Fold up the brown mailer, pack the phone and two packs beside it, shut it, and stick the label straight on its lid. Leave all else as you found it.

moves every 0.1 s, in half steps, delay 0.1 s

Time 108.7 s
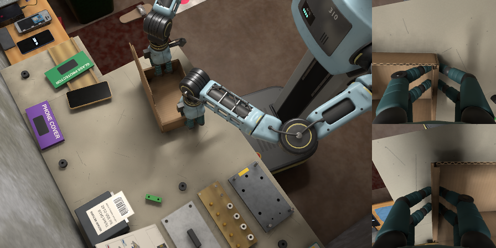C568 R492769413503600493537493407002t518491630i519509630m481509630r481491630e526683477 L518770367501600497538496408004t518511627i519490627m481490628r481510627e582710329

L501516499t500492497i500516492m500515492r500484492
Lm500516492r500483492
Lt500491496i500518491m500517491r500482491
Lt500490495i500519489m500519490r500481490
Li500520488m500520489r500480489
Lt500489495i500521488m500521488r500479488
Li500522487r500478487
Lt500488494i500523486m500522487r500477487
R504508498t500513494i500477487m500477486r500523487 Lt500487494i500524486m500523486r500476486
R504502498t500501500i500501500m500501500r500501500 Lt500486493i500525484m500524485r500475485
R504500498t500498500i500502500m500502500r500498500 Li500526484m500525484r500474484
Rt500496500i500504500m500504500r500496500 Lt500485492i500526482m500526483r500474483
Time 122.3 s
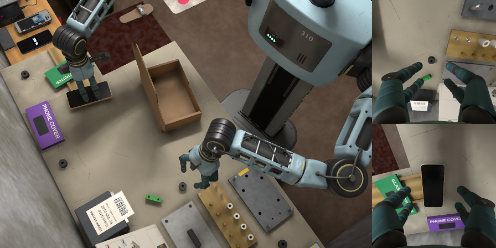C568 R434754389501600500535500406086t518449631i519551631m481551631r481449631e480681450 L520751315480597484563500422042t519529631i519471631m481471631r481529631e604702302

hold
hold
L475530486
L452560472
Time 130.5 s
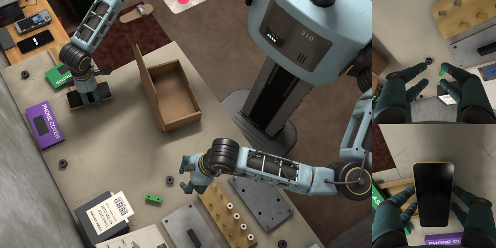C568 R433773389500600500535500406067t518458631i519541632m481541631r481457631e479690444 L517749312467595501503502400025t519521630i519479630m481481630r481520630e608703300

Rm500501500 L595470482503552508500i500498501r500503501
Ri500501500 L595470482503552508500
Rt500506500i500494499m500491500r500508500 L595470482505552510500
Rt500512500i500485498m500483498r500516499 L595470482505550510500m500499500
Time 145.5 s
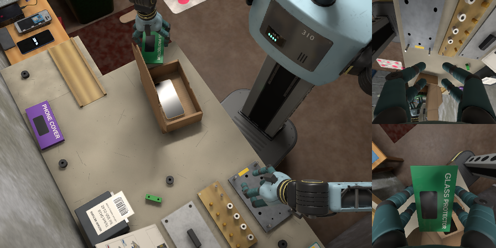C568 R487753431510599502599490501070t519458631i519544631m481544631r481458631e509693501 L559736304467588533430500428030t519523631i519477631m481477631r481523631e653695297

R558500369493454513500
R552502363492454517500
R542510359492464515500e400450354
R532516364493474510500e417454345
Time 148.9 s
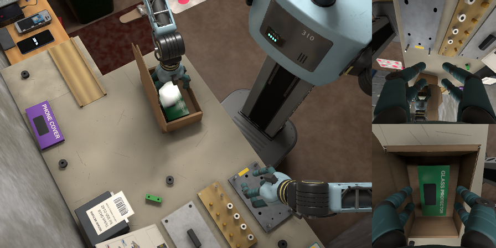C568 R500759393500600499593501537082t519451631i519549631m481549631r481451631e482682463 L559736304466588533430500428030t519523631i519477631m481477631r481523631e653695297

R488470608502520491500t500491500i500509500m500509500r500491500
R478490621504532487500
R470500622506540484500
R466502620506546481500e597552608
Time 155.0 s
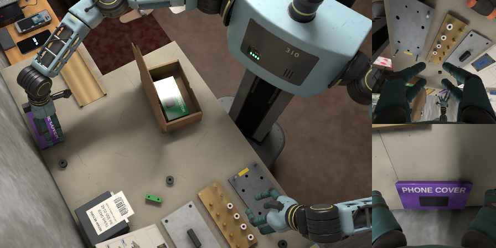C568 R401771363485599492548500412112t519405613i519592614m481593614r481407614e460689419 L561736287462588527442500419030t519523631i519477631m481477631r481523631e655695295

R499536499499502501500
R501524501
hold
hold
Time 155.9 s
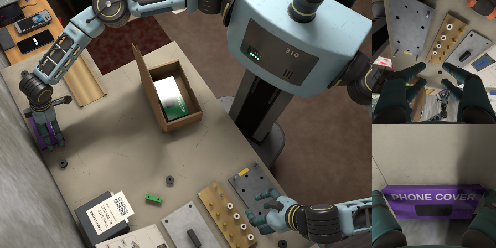C568 R399777362485599492547500412112t519408616i519591616m481591616r481409616e461694415 L561736288462588527442500419030t519523631i519477631m481477631r481523631e655695295

Rt500497498i500497502m500501499r500499499
Rt500497499i500493506m500497503r500501501
Rt500498499r500500501
Ri500494505r500503503
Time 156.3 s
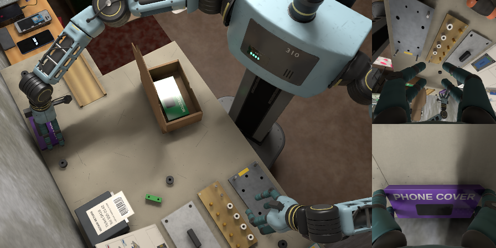C568 R400777362485598492547500412112t519410617i519589617m481586619r481414619e461694415 L561736288462588527442500419030t519523631i519477631m481477631r481523631e655695295

Ri500495504m500498502
Ri500495503m500498501
hold
R507502507
R520502513t500501501
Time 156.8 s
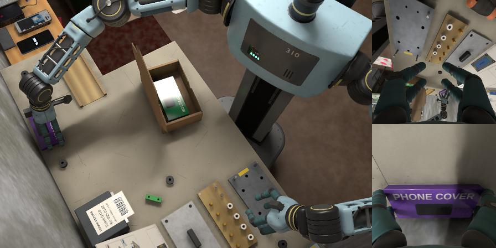C568 R400777362485598491547500412112t519410617i519588618m481586620r481414620e461694415 L561736287462588527442500419030t519523631i519477631m481477631r481523631e655695295

R533502520
R544502524
R546502526
R546500526
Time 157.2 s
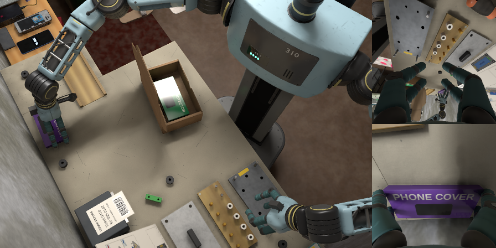C568 R404777365485598492547500412112t519410617i519588618m481585620r481414619e460692420 L561736288462588527442500419030t519523631i519477631m481477631r481523631e655695295

R539502522e499486534
R528502514e499490518
Ri500498502m500499501r500502501e500494506
Rt500500499i500501500m500501500r500500499
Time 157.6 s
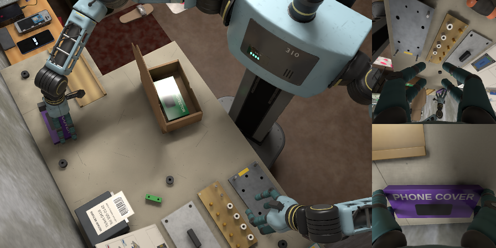C568 R409777368485598492547500412112t519410617i519588618m481585620r481414619e460689427 L561735288462588527442500419030t519523631i519477631m481477631r481523631e655695295

Rt500497498i500502498m500503498r500497498
Ri500503498m500504498r500497498
Ri500502498
R501498501
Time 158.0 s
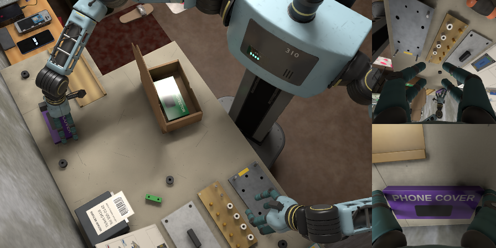C568 R410777368485599492547500412112t519407615i519591615m481589618r481411617e460689428 L561736288462588527442500419030t519523631i519477631m481477631r481523631e655695295

Rt500499499i500503498m500503497r500497498
Rm500504497r500496497
R500482500500500497500t500499498i500502498m500503496r500497497
R497456500504500493500t500499499r500498498
R493434499509500484500
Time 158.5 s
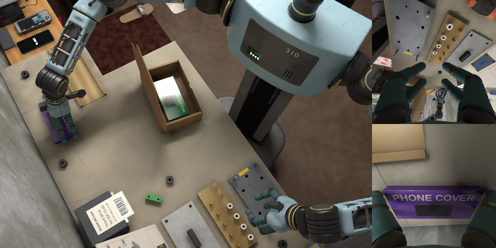C568 R410777368485599492547500412112t519406614i519594613m481593615r481407615e460689428 L561736288462588527442500419030t519523631i519477631m481477631r481523631e655695295

R491428498514500475500m500501499r500499499
R494442495514500472500
R497464494
hold
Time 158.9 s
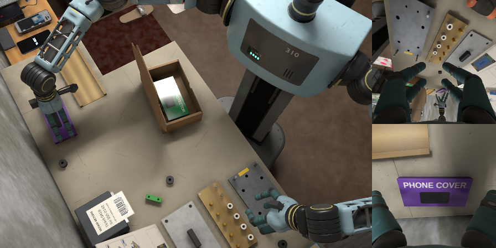C568 R408767368495600498547500412112t519405613i519595613m481594613r481406613e460687423 L561735288462588527442500419030t519523631i519477631m481477631r481523631e655695295

hold
hold
hold
hold
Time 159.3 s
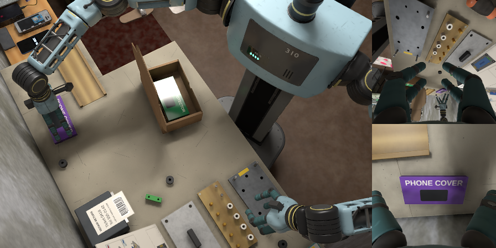C568 R408765367500600500547500412112t519406613i519595613m481594613r481406613e460687420 L561735288462588527442500419030t519523631i519477631m481477631r481523631e655695295

hold
R504498501
hold
hold
hold
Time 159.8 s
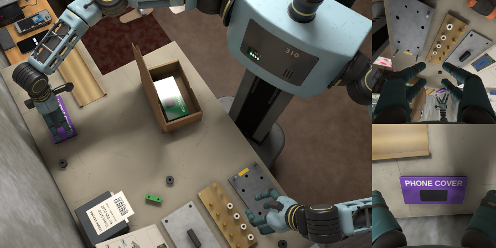C568 R408765367500600500547500412112t519406613i519595613m481594613r481406613e460687420 L561736288462588527442500419030t519523631i519477631m481477631r481523631e655695295

hold
Rt500501501i500498501m500499501r500501501
Rt500508506i500492506m500493506r500507506
Rt500518513i500482513m500483513r500517513
Rt500524515i500476515m500476515r500524515
Rt500520511i500479512m500478512r500522512
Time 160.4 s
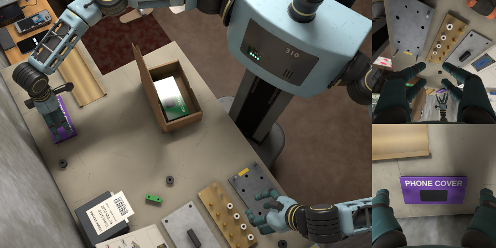C568 R408765367500600500547500412112t519418623i519583622m481584622r481416622e460687420 L561736288462588527442500419030t519523631i519477631m481477631r481523631e655695295

Rr500514507
hold
hold
hold
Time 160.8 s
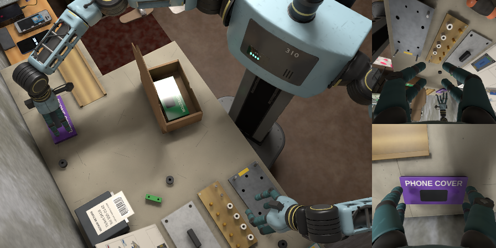C568 R408765367500600500547500412112t519434631i519567631m481566631r481433631e460687420 L561736288462588527442500419030t519523631i519477631m481477631r481523631e655695295

R503498503500470500500t500513500i500487500m500487500r500512500
R503498503500442500500r500512500
R503498503500418500500t500511500i500488500m500489500r500511500e498500493
R501498501500408500500i500495500m500496500r500504500
R503498500500406500500t500503500i500496500m500496500r500504500
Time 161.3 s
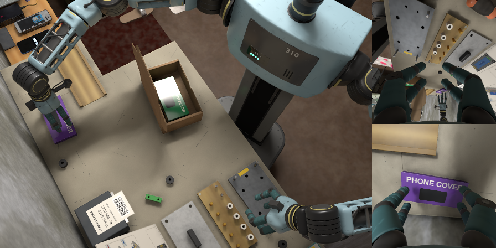C568 R409765367500600500566500425092t519447631i519554631m481554631r481445631e460688420 L561736288462588527442500419030t519523631i519477631m481477631r481523631e655695295

R503498500500404500500i500496500
R503498500500404500500t500506501i500490501m500491501r500509501
R501498501500404500500t500502500i500498500m500498500r500501500
R501500501500404500500t500499500i500502500m500501500r500500499e501500493
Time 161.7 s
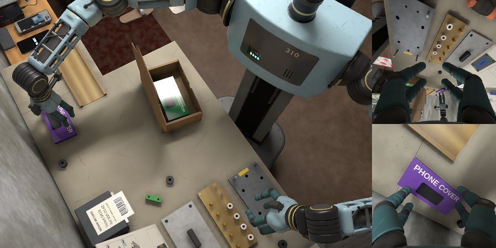C568 R409765367500600500595500467082t519450631i519549631m481550631r481449632e460688420 L561736288462588527442500419030t519523631i519477631m481477631r481523631e655695295

R503500503499404501500r500498499
R501498501499404501500
R503502503499410501500
R501522501500434500500
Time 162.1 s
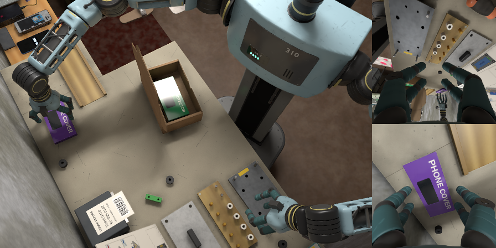C568 R409765367500600500598500519084t519450631i519550631m481550632r481450631e460688420 L561736288462588527442500419030t519523631i519477631m481477631r481523631e655695295

R500544500500462500500
R500554500
R501554501
R501536501
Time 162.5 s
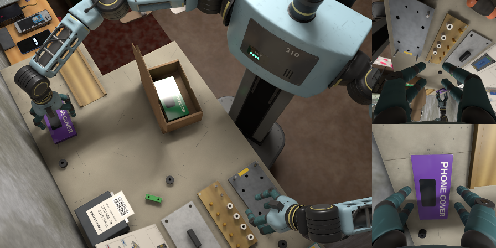C568 R408770367501600500589500546085t519450631i519551631m481550632r481449631e460691418 L561736288462588527442500419030t519523631i519477631m481477631r481523631e655695295

hold
hold
hold
hold
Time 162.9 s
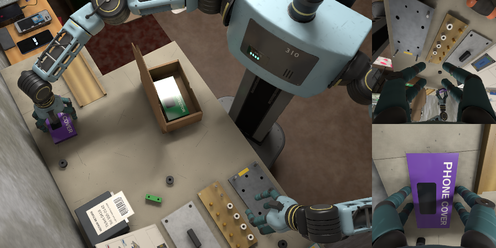C568 R408775367500600500588500547085t519450631i519551631m481550632r481449631e460693417 L561736288462588527442500419030t519523631i519477631m481477631r481523631e655695295

Rt500504500i500496500m500496500r500505500
hold
Rt500504500i500496500r500505500
Rt500504500i500496500m500496500r500505500
Rt500504500i500496500m500496500r500505500
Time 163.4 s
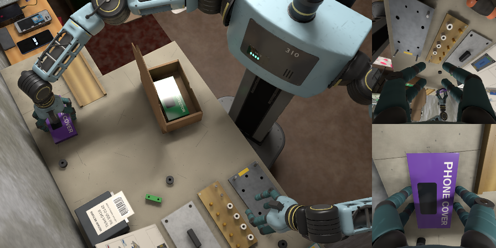C568 R408775367500600500589500547077t519454631i519547631m481547631r481454631e460693417 L561736288462588527442500419030t519523631i519477631m481477631r481523631e655695295

Rt500504500i500496500m500496500r500505500
Rt500501500i500498500m500499500r500503500
Rt500504500i500493500m500493500r500508500
Rt500508500i500487500m500487500r500513500
Rt500509500i500485500m500485500r500515500
hold
hold
Rr500514499
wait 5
R503494503
R503482503
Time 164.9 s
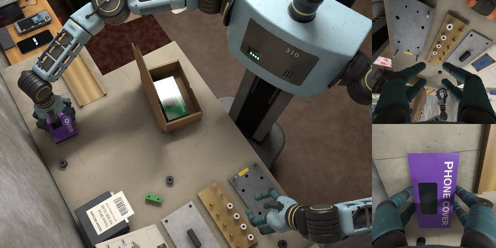C568 R408775367500600500589500546070t519457631i519544631m481544632r481457631e460693417 L561736288462588527442500419030t519523631i519477631m481477631r481523631e655695295

R513456504
R529424507500504500500e494456546
R557408506500512500500e495446568
R589412503500524500500e502448578
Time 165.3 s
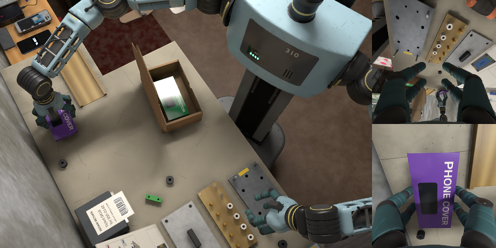C568 R410768367500600500589500546070t519457631i519544631m481544632r481458631e460690420 L560736287462588527442500419030t519523631i519477631m481477631r481523631e655695295

R616424498500534500500
R629434493501542499500
R614448494501538499500
R575466495
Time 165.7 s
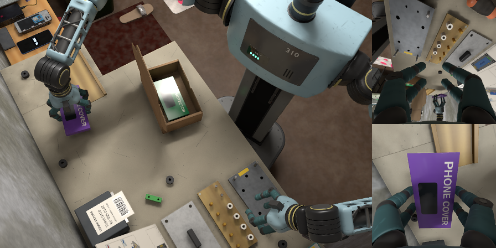C568 R427756367499600500596501529070t519457631i519544631m481544632r481458631e460683433 L561735288462588527442500419030t519523631i519477631m481477631r481523631e655695295

R540484498
hold
hold
hold
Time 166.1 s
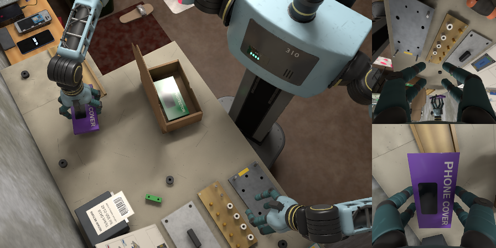C568 R434753367499600500598501522070t519457631i519544631m481544632r481458631e461682437 L561736287462588527442500419030t519523631i519477631m481477631r481523631e655695295

B499500499
B493502489
B482506472
B471510455
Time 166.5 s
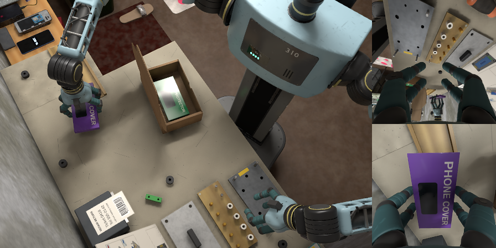C568 R434754370500600501598500520070t519457631i519544631m481544632r481458631e461682438 L559736288463588528440500420030t519523631i519477631m481477631r481523631e654695295

B467512448
L507496507 B470511453
B480507470
B491502485
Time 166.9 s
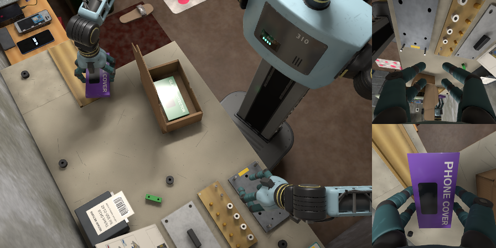C568 R443752400499600500600501507070t519457631i519544631m481544632r481458631e478682462 L556735302466588532430499428030t519523631i519477631m481477631r481523631e650695294

B495497485
B489494471
B480492453
B473490440
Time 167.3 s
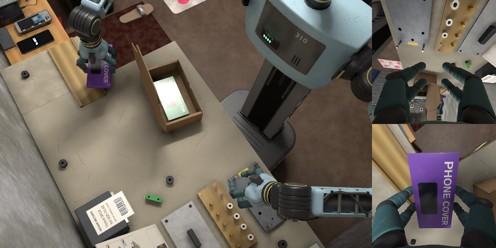C568 R442754410500600501600500500070t519457631i519544631m481544632r481458631e483682471 L549737306469588536426501433030t519523631i519477631m481477631r481523631e645695295

B470488431
B468488427
B469489428
B471490434
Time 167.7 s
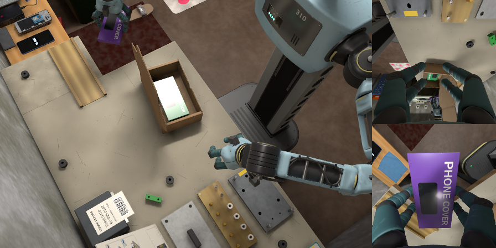C568 R452753454500600500598500481070t519457631i519544631m481544632r481458631e502682504 L537735331476588540414500449030t519523631i519477631m481477631r481523631e628695299

B476491444
B482493458
B490495476
hold
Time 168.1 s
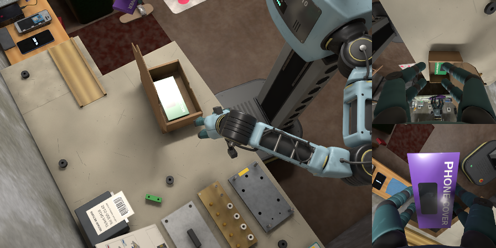C568 R464753484500600500594500467070t519457631i519544631m481544632r481458631e522682528 L530735350482588543408500462030t519523631i519477631m481477631r481523631e614695306

hold
hold
hold
hold
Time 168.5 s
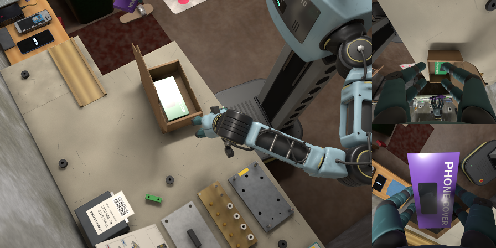C568 R463753484500600501594500466070t519457631i519544631m481544632r481458631e524682530 L529736350482588544407500462030t519523631i519477631m481477631r481523631e612695307

hold
hold
hold
hold
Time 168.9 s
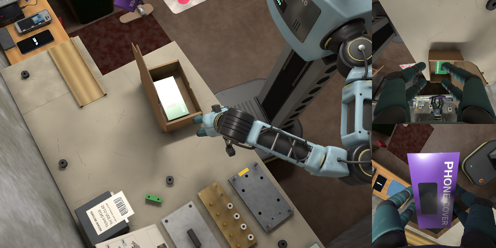C568 R464753485500600500594500466070t519457631i519544631m481544632r481458631e524682530 L529736350482588543407500462030t519523631i519477631m481477631r481523631e613695307

hold
hold
R520498469500484500500
R535498438500468500500
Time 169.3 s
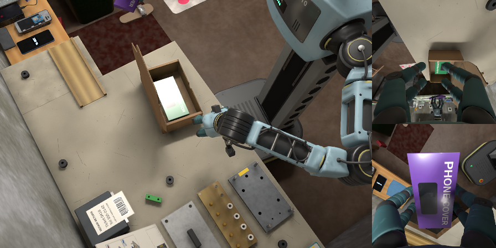C568 R464753485500600500594500466070t519457631i519544631m481544632r481458631e524682530 L529736350482588543407500462030t519523631i519477631m481477631r481523631e613695307

R550498410500454500500
R554498400500450500500
R555500398500448500500
R556500400499448499500e470490459
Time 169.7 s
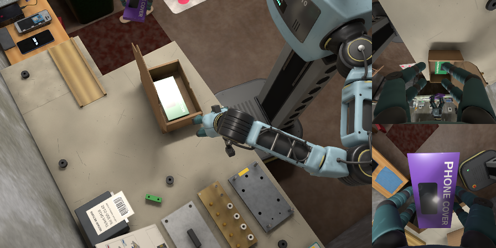C568 R471753472500600501599500489070t519457631i519544631m481544632r481458631e522682527 L529736350482588543407500462030t519523631i519477631m481477631r481523631e613695307

R556498400499448499500
R558498398499450499500
R556498397499450499500
R556498394497454500500
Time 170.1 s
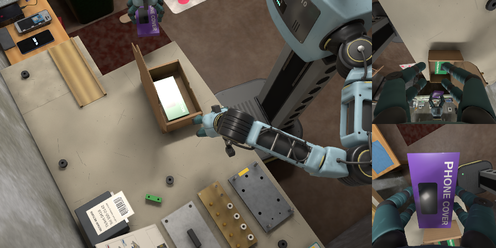C568 R479753456500600501599500517070t519457631i519544631m481544632r481458631e518681521 L529736350482588543407500462030t519523631i519477631m481477631r481523631e613696307

R554498387497462500500
R554500382500474500500e461492413
R554498370500484500500e460494396
R553498365e464494383
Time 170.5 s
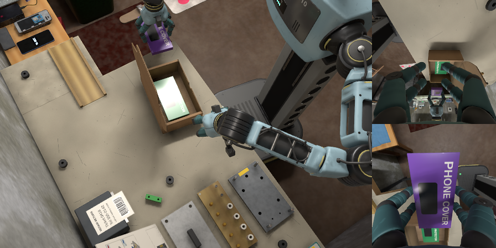C568 R488753438500600501593500536070t519457631i519544631m481544632r481458631e512680511 L529736350482588543407500462030t519523631i519477631m481477631r481523631e613696307

R552500360e472500382
R553500359e480500373
R552500358
R549500358
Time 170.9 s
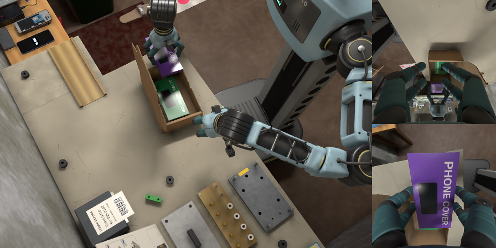C568 R496753416500600501592500538070t519457631i519544631m481544632r481458631e507679492 L529736350482588543407500462030t519523631i519477631m481477631r481523631e613695307

R539506357
R531512363
R520512401
R512506443
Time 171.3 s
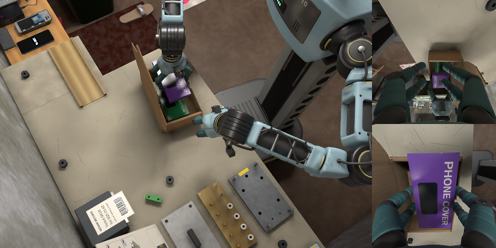C568 R502755394500600501592499538070t519457631i519544631m481544632r481458631e508682470 L529736350482588543407500462030t519523631i519477631m481477631r481523631e613695307

Re506502478
hold
hold
hold
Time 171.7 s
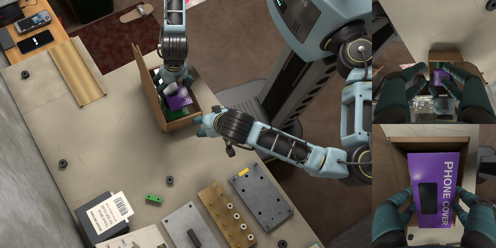C568 R503755389500600501592500538070t519457631i519544631m481544632r481458631e509683463 L529736350482588543407500462030t519523631i519477631m481477631r481523631e613695307

R496542499
R494580497
R494594497e508550480
R496576499e508536483
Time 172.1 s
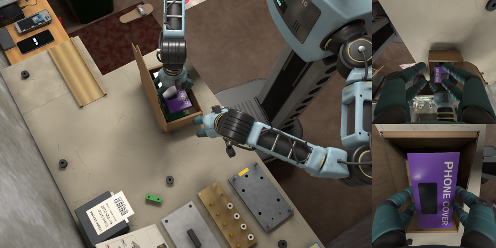C568 R502762388500600501592500538070t519457631i519544631m481544632r481458631e510685462 L529736350482588543407500462030t519523631i519477631m481477631r481523631e613695307

R499546501
Rt500506500i500490500m500490500r500510500
Rt500502500i500497500m500497500r500503500
R500500503t500499500i500501500m500501500r500499500
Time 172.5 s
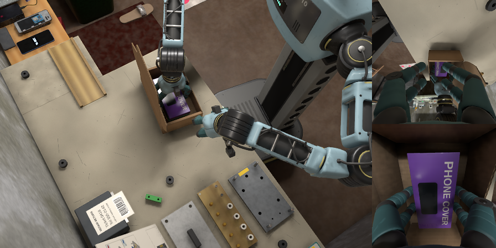C568 R502770388500600501592500538071t519457631i519544631m481544632r481457631e511690460 L529736350482588543407500462030t519523631i519477631m481477631r481523631e613695307

Rt500497500i500503500m500503500r500497500
Rt500495500i500505500m500505500r500495500
Rt500494500i500505500m500505500r500494500
Rt500496500i500503500m500503500r500496500
Rt500499500m500501500
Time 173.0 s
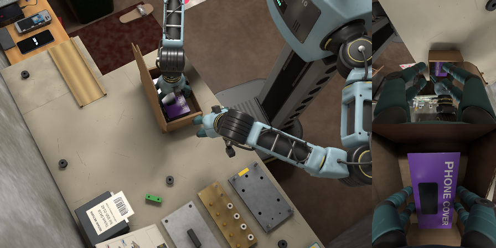C568 R502770388500600500592500538081t519452631i519549631m481549631r481452631e511690460 L529736350482588543407500462030t519523631i519477631m481477631r481523631e613695307

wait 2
R501492501 L496496504
R503452503 L469476507497500500500
R503408508497500500500 L440458510
R494382530491500498500 L420448508500498500500
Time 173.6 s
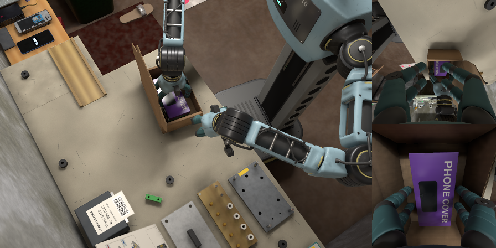C568 R502767388500600500592500538083t519450631i519550631m481550631r481451631e510689460 L527734350482588543407500462030t519523631i519477631m481477631r481523631e611695307

R481378553483500492500t500505500i500495500m500495500r500505500e479446592 L415456504504496501500
R467388581475500488500t500511500i500489500m500489500r500511500e480456628 L422476494513494507500
R456398601467500486500t500511500i500489500r500512500e488468655 L434496483523494510500
R453404614464498483500t500511500i500489500m500489500r500511500 L444516473532492516500
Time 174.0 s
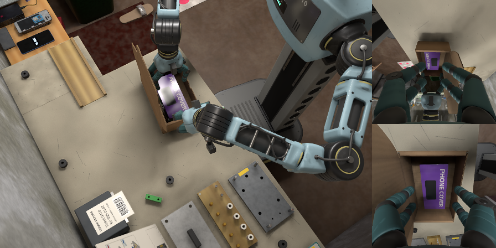C568 R498749396503600491593501538069t519458631i519543631m481544632r481457631e507681473 L514728350481587546408500461030t519523631i519477631m481477631r481523631e599695310

R449408618461498483500t500512500i500489500m500489500r500512500 L449526467536492517500
R447412617461500483500t500512500i500488500m500489500r500512500 L450532463538490518500
R445420610461500483500t500511500i500488500m500488500r500512500 L453530462536492520500
R442442590460502482500t500506500i500494500m500495500r500505500 L468524473528492514500
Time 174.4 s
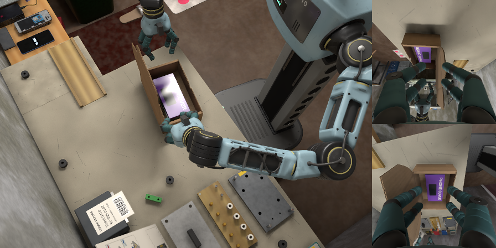C568 R490734413512595471592501538042t519472631i519530632m481531632r481471631e508679499 L505732345472574561409501457030t519523631i519477631m481477631r481523631e597700311

R438466568457504482500i500494500m500494500r500505500
R432494538454506482500t500504499i500495499m500494499r500505499e517534540
R427516517453508484500t500501500i500497500m500496500r500502500e508538518
R425530502453510484500i500499500m500498500 L500500500499500501500
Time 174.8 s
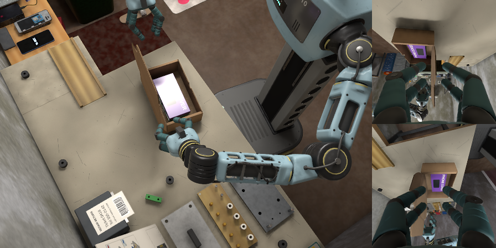C568 R481729422520584449593500537029t519478631i519523631m481524631r481477631e513684513 L502734343467567567411500455030t519523631i519477631m481477631r481523631e596704312

R428536496454510485500
R447528495467508489500t500499500
hold
R492506500 L504498501
